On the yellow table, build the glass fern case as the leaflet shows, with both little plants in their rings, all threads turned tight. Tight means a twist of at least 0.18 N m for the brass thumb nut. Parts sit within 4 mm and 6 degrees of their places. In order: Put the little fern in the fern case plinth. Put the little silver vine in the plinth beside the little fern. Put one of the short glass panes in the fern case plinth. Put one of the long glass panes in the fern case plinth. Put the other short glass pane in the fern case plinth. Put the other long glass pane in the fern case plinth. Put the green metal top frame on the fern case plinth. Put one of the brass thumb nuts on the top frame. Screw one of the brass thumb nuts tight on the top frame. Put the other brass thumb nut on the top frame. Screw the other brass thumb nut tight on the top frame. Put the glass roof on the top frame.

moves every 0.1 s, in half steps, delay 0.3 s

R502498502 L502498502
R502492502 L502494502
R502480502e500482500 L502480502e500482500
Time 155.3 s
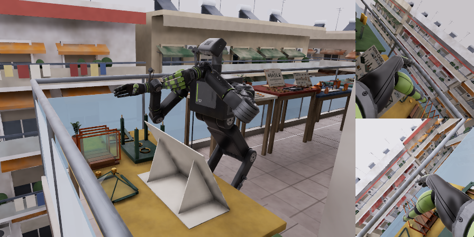C517 R426566595467517407406498533096t515488623i521606624m504606625r487607622l472604602e464623674 L485539527404527491491502600096t515512623i521394624m504394625r487393622l472396602e574565510

R502464502e502466502 L502464502e500466500
R502452502e500456498 L502450502e500456500
R502446502e495454493 L502448502e498454500
R502450500e495456497 L502452502e498456500
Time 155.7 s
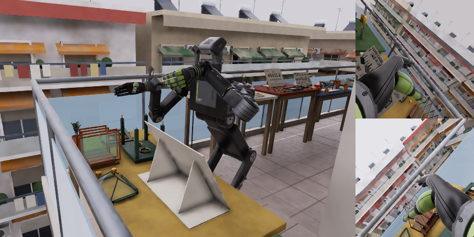C517 R426563595467517407406498533096t515488623i521606624m504606625r487607622l472604602e464621673 L485536527404527491491502600096t515512623i521394624m504394625r487393622l472396602e574564510

R502454500e498456500 L502454502e500458500
R500456502e500458500 L502454502e500458500
R502458502e502460502 L502458502e500460500
R502468502e510466510 L502468502e504466499
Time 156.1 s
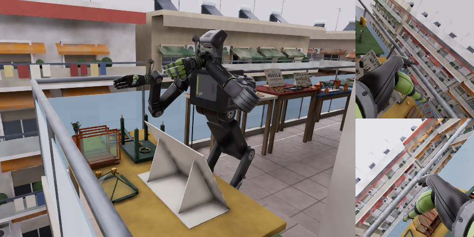C517 R426553595467517407406498533096t515488623i521606624m504606625r487607622l472604602e463611672 L485525527404527491491502600096t515512623i521394624m504394625r487393622l472396602e573554510

Le504484499
hold
R502498502
L502494502
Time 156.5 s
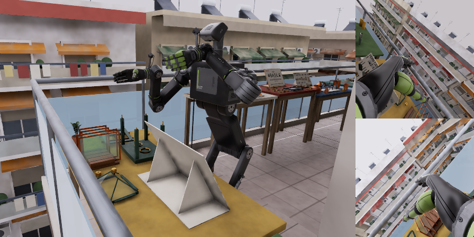C517 R426545595467517407406498533096t515488623i521606624m504606625r487607622l472604602e464602673 L485517527404527491491502600096t515512623i521394624m504394625r487393622l472396602e573545510

hold
hold
Rr500499500
Ri501500500m501500500r500482501l500495503
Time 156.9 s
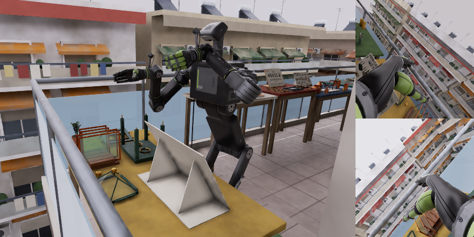C517 R426545595467517407406498533096t515488623i521606624m504606625r487607622l472604602e464602673 L485518527404527491491502600096t515512623i521394624m504394625r487393622l472396602e574544510

Ri502500500r501452490l503467506
Rm502500500r502437461l507440489
Ri502500500r502454449l507441460
Rr502480459l502468454
Rr501497482l501494468
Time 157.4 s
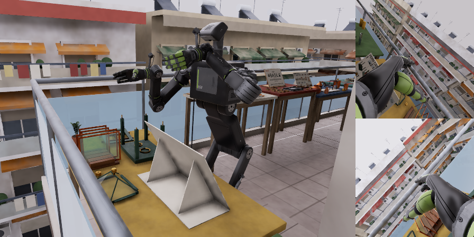C517 R426545595467517407406498533096t515488623i522605624m505606625r488586622l472595607e464602673 L485518527404527491491502600096t515512623i521394624m504394625r487393622l472396602e574544510

Rl500501491
Rr500501495l501501496
L509494492493504497500
Rr500500498l501500498 L517490482488508490500
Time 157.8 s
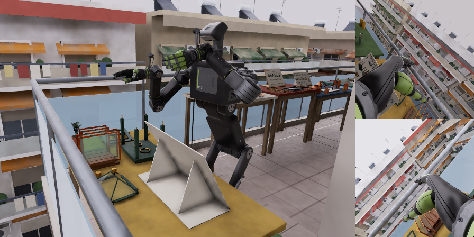C517 R426545595467517407406498533096t515488623i524605624m506606625r490539571l478538564e464602673 L485518527404527491491502600096t515512623i521394624m504394625r487393622l472396602e574544510

Rr500500499l500500499 L525490471481512485500
L530492464477514484500
L531498461474516483500
L529502462474516483500e582494502
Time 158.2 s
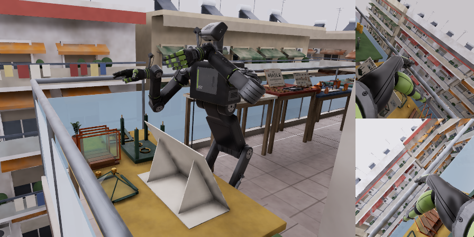C517 R426545595467517407406498533096t515488623i524605624m506606625r490540567l479539560e464602673 L487517525405531493495509599096t515512623i521394624m504394625r487393622l472396602e577544510

L529506462474516483500e581494507
L530512464476516480500
L528520464476516480500
L528518464474516483500
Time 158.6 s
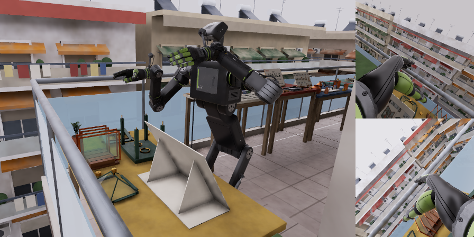C517 R426545595467517407406498533096t515488623i524605624m506606625r490540566l479539560e464602674 L493517516410543497510528596096t515512623i521394624m504394625r487393622l472396602e594544509

L530522464474516483500
L530526464474516483500
L528528464474516483500
L528530464476516480500
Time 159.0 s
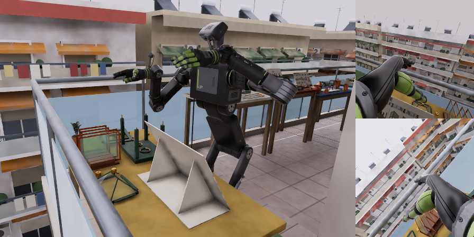C517 R426545595467517407406498533096t515488623i524605624m506606625r490540566l479539560e464602674 L500522507416555498526543586096t515512623i521394624m504394625r487393622l472396602e610544511

L526530464476514482500
L526530464474516483500
L528530466474516481500
L528528466474516481500
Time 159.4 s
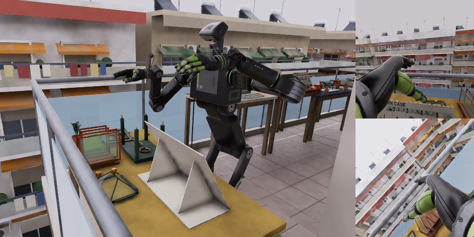C517 R426545595467517407406498533096t515488623i524605624m506606625r490540566l479539560e464602674 L505529500423564497541552575096t515512623i521394624m504394625r487393622l472396602e622544516

L526526466474516483500
L526524466476514482500
L521518473479512484500
L515510483484510489500
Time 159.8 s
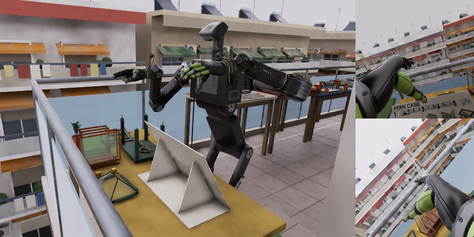C517 R426545595467517407406498533096t515488623i524605624m506606625r490540566l479539560e464602673 L512537490433574492558559556096t515512623i521394624m504394625r487393622l472396602e629543519

L509504492
L504500499498502498500
hold
hold
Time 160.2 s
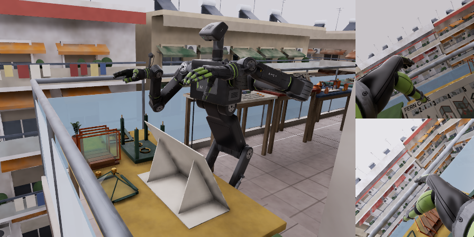C517 R426545595467517407406498533096t515488623i524605624m506606625r490540566l479539560e464602673 L517541484439578487568560542096t515512623i521394624m504394625r487393622l472396602e631543521

hold
hold
hold
L499494506
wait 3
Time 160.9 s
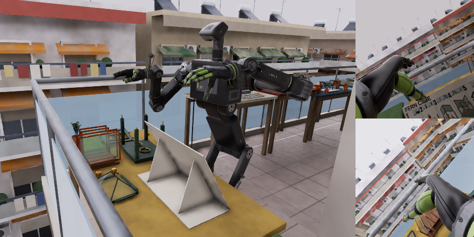C517 R426545595467517407406498533096t515488623i524605624m506606625r490540566l479539560e464602673 L517541484440579487569560542096t515512623i521394624m504394625r487393622l472396602e632543521

B503498494
B509493482
B516487466
B523482452
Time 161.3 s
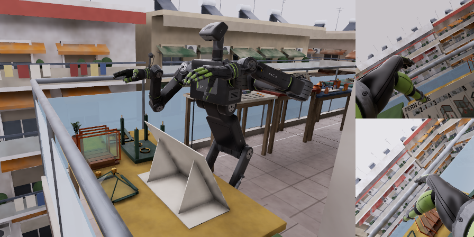C517 R426545595467517407406498533096t515488623i524605624m506606625r490540566l479539560e464602673 L517541484440579487569560541096t515512623i521394624m504394625r487393622l472396602e632543521

B528477441
B531474434
B531473432
B531474433
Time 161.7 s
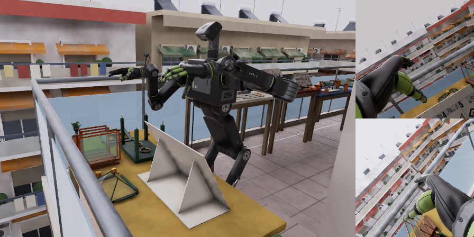C517 R413545611456517412410497544096t515488623i524605624m506606625r490540566l479539560e460602682 L490541490438578494573560533096t515512623i521394624m504394625r487393622l472396602e612543514

B528477440
B524480449
B518485462
B510492477
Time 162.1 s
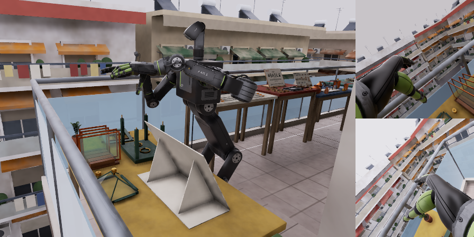C517 R391546641439517422421498561096t515488623i524605624m506606625r490540566l479539560e454602702 L442541507439579507578560517096t515512623i521394624m504394625r487393622l472396602e568543506

hold
hold
hold
hold
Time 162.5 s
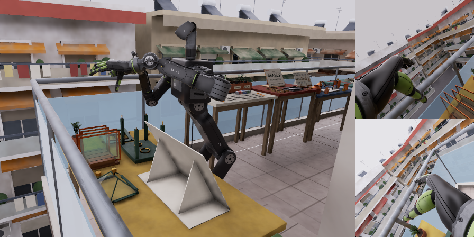C517 R384546658432517429427498569096t515488623i524605624m506606625r490540566l479539560e452602713 L421541520440579513580559509096t515512623i521394624m504394625r487393622l472396602e543542505

hold
hold
hold
hold
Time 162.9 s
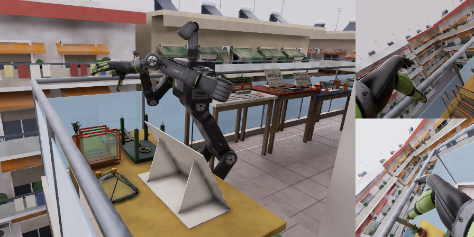C517 R386545657432517429427497569096t515488623i524605624m506606625r490540566l479539560e452602713 L424541518439578513579560510096t515512623i521394624m504394625r487393622l472396602e543543505

hold
hold
R494522489504498497500t500509501i500488501m500491500
R485546474509496492500t500512501i500485501m500488500
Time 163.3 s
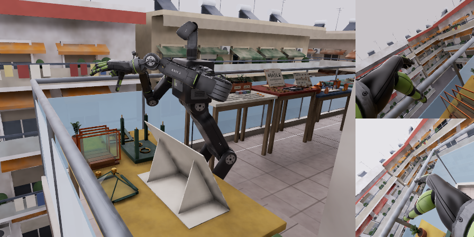C517 R385545657432517429427498569096t515488623i524605624m506606625r490540566l479539560e452602713 L423541519440579513580560510096t515512623i521394624m504394625r487393622l472396602e543543505

R479566463514496489500t500512501m500488500
R475580456518494486500t500505500i500496500m500495500e508510490
R474586452517494484500t500504500i500499500m500495500e504506491
R475586454517494484500t500507501i500496500m500497500r500500499
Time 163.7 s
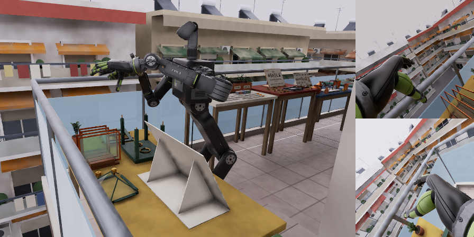C517 R383552653434523428426497567082t515497624i524593626m506597625r490540566l479539560e453603712 L423541519440579513580560510096t515512623i521394624m504394625r487393622l472396602e543543505

R475584454519494484500t500503500i500499500r500500499
R474586452519494484500t500509500i500496500m500497500l500500499
R474586450517494484500t500498500i500502500m500499500r500500501l501500500e491502473
R474586452518494486500r500500501
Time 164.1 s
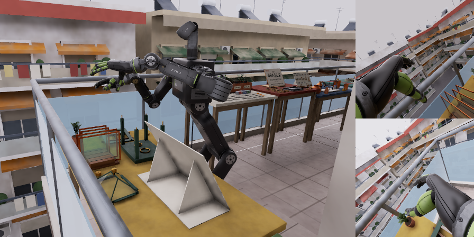C517 R377572642441540430423497563071t515504625i524589625m506591625r490540566l479539560e455605709 L423541519439579513580560510096t515512623i521394624m504394625r487393622l472396602e543543505

R472584452516494487500l500500501
R472582452516494487500
R472582450516494487500e484496458
R472584448514496489500e483492454
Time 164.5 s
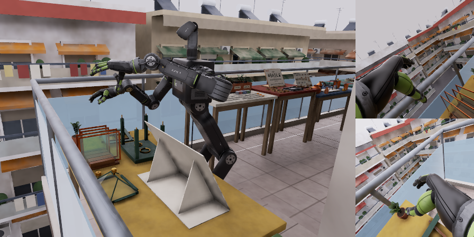C517 R372590632448554434420497560069t515505625i524589626m506590625r490540566l479539559e453606703 L423541519440579513580560510096t515512623i521394624m504394625r487393622l472396602e543543505

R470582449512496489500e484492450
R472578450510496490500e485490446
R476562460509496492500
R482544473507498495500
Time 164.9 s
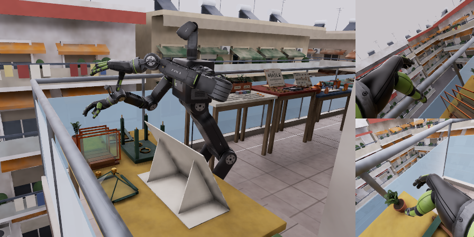C517 R364612619458567439417499556072t515503625i524590625m506590625r490540566l478539560e450605694 L423541519439579513580560510096t515512623i521394624m504394625r487393622l472396602e543543505

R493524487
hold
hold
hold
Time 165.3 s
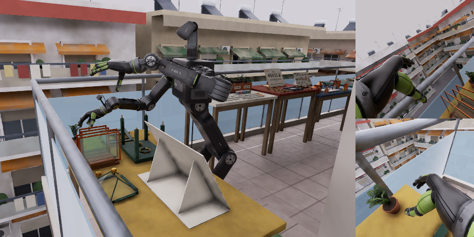C517 R360625612463573443416500554072t515503625i524590625m506590625r490540566l478539560e448603684 L423541519440579513580560510096t515512623i521394624m504394625r487393622l472396602e543542505

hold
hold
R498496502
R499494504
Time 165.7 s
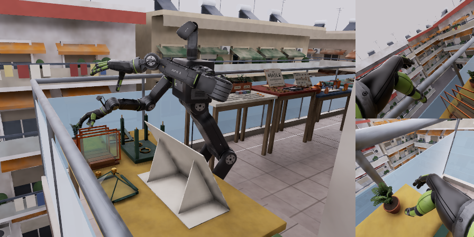C517 R360626611463573443416500554072t515503625i524590625m506590625r490540566l478539560e448603683 L423541519439579513580560510096t515512623i521394624m504394625r487393622l472396602e543542505

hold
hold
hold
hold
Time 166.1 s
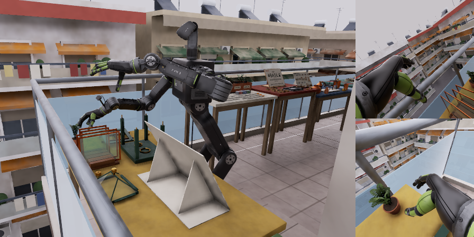C517 R359625611463573443416500554072t515503625i524590625m506590625r490540566l478539560e447603683 L423541519439579513580560510096t515512623i521394624m504394625r487393622l472396602e543542505

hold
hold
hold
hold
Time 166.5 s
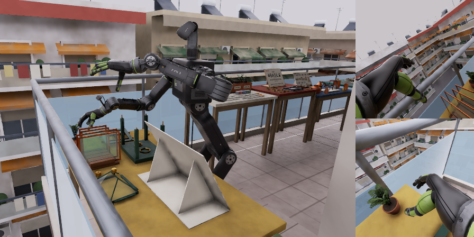C517 R359625611463573443416500554072t515503625i524590625m506590625r490540566l478539560e447603683 L423541519439579513580560510096t515512623i521394624m504394625r487393622l472396602e543542505

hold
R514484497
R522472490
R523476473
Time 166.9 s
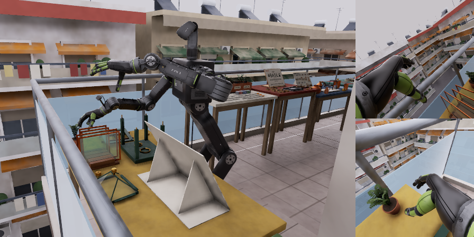C517 R359625611463573443416500554072t515503625i524590625m506590625r490540566l478539560e447603683 L423541519439579513580560510096t515512623i521394624m504394625r487393622l472396602e543542505

R516488458
R505504460
R495514473
R495510487
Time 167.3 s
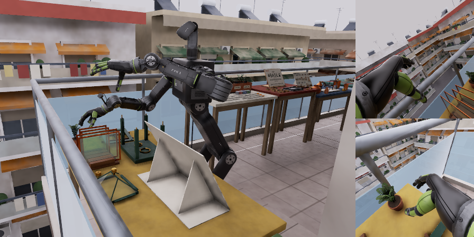C517 R363622608463573443416500554072t515503625i524590625m506590625r490540566l478539560e448603681 L423541519439579513580560510096t515512623i521394624m504394625r487393622l472396602e543542505

R500502498
hold
hold
hold
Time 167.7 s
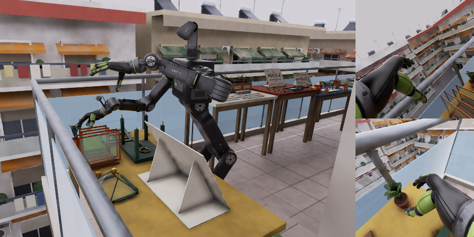C517 R363624601463573443416500554072t515503625i524590625m506590625r490540566l478539560e448602675 L423541519440579513580560510096t515512623i521394624m504394625r487393622l472396602e543542505

hold
R491514487
R482532473e490484469
R479540467
R479540467
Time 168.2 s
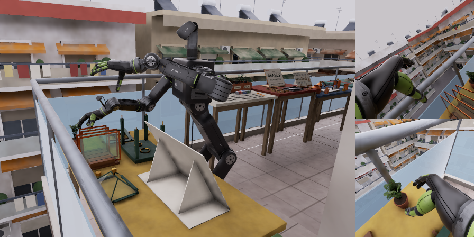C517 R363624601463573443416500554072t515503625i524590625m506590625r490540566l478539560e448602675 L423541519439579513580560510096t515512623i521394624m504394625r487393622l472396602e543542505

R484536471e488474460
R488530478e482470469
R488526482e480470471
R491522483e484470471
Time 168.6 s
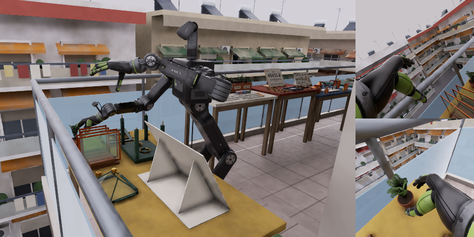C517 R358632594464573443416500554072t515503625i524590625m506590625r490540566l478539560e446599667 L423541519440579513580560510096t515512623i521394624m504394625r487393622l472396602e543543505

R495510493
hold
hold
hold
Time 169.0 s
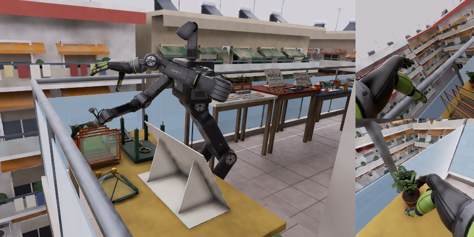C517 R355639589464573443416500554072t515503625i524590625m506590625r490540566l478539560e442592661 L423541519440579513580560510096t515512623i521394624m504394625r487393622l472396602e543543505

hold
Rt500509500i500488500m500488500
hold
Rt500509500i500489500m500488500
Rt500509500i500489500m500489500
Rt500498500i500499500m500499500
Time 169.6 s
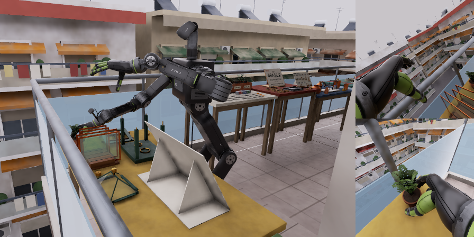C517 R355639589464573443416500554072t515503625i524590625m506590625r490540566l478539560e442592661 L423541519439579513580560510096t515512623i521394624m504394625r487393622l472396602e543542505

Rt500505499i499498499m500498499r500500499l501500499
Rt501514498i499496499m500497498r500500497l501500497
Rt501519498i499493499m500494498
Rt501516498m500493498r500500497
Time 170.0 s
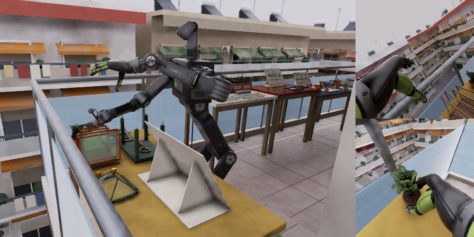C517 R355640589464573443416500554052t515510625i524578626m506576626r490540566l478539560e442592661 L423541519440579513580560510096t515512623i521394624m504394625r487393622l472396602e543542505

Rt502518498i499489499m500489498r500500497l501500497
Rr500500497
Rr500500497
Rr500500497l500500498
hold
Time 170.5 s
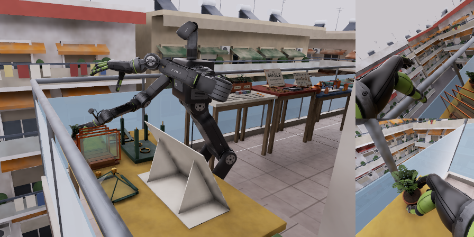C517 R355640589464573443416500554050t515512624i524578625m506577625r490540563l479539557e442592661 L423541519440579513580560510096t515512623i521394624m504394625r487393622l472396602e543542505

Rm500491498r500501497l500500498
hold
R502496502
Rr499501499l500501499
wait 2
R500472502r500501499l500501499e489492506
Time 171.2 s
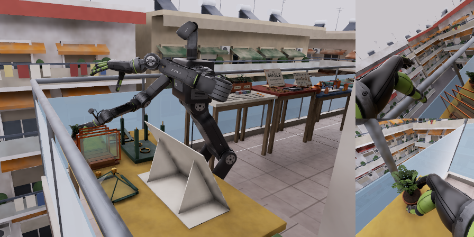C517 R355640589464573443416500554050t515512624i524578626m506576625r491540558l479539552e442592661 L423541519439579513580560510096t515512623i521394624m504394625r487393622l472396602e543542505

R502444502e479488518
R505418505e478488525
R512402508r500502499l500501500e480490524
R518392509500500500500e482488522
R527392511e481486520
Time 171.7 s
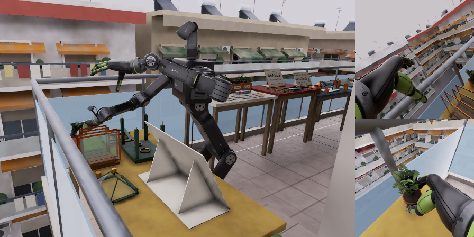C517 R355634588463573443416500554050t515512625i524578626m506576625r490542556l478541551e440591663 L423541519440579513580560510096t515512623i521394624m504394625r487393622l472396602e543543505

R535394514
R540394515
R544396518
R546404517e483480507
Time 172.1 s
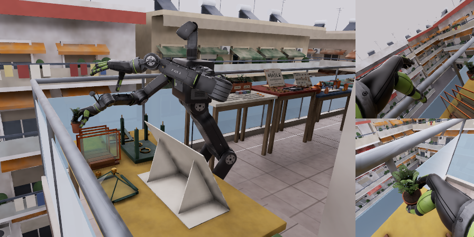C517 R358612590463573443416500554050t515512625i524578626m506576625r490543556l478542551e436589669 L423541519439579513580560510096t515512623i521394624m504394625r487393622l472396602e543542505

R538422515
R527440513
R516466507
hold
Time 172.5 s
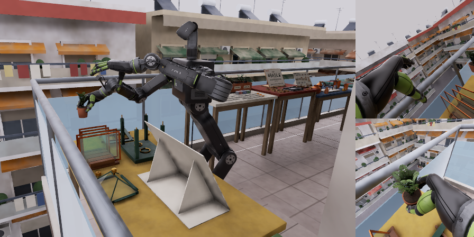C517 R368591593463573443416500554050t515512625i524578626m506576625r490543556l478542551e433586672 L423541519440579513580560510096t515512623i521394624m504394625r487393622l472396602e543543505

hold
hold
R501496504
B494503504
